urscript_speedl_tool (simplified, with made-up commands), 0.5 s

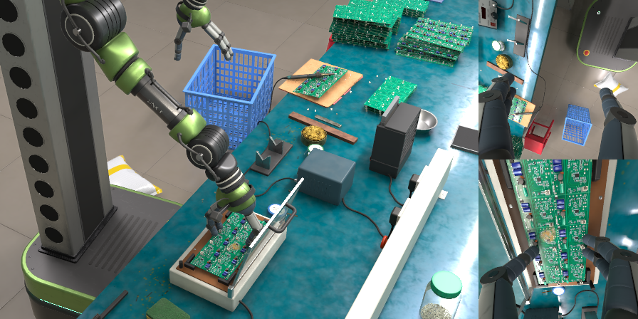R 14 1090 1071, -1 100 0, -87 -1 49, 67, tips 0 -39 144, 12 45 147, -12 45 147. L -77 922 1579, 21 98 -8, -94 22 26, 126, tips 0 75 145, 12 -74 147, -12 -74 147. Camera 1809, 1 63 78, 100 -2 0

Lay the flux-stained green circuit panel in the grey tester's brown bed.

right: speedl(in_tool([0.000, 0.001, -0.008, 0.00, 0.00, 0.00]), a=5)
right: rq_move(156)
right: set_thumb([0.000, -0.003, 0.002])
right: set_index([0.000, 0.002, -0.001])
right: set_middle([0.000, 0.000, 0.000])
left: speedl(in_tool([0.000, 0.001, 0.000, 0.00, 0.00, 0.00]), a=5)
left: rq_move(0)
left: set_thumb([0.000, 0.000, 0.000])
left: set_index([0.000, 0.000, 0.000])
left: set_middle([0.000, 0.000, 0.000])
